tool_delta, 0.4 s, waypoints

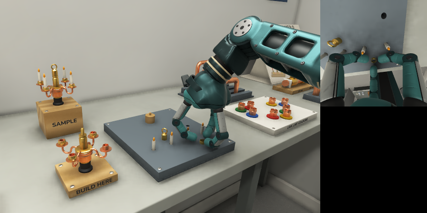R 107 271 494, 0 100 0, 100 0 -8, 24, tips 0 -21 137, 18 10 137, -18 10 137. Camera 286, 1 36 93, 100 -4 0

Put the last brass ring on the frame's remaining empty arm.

R500500504500500500499t500502500i499500500m501499500
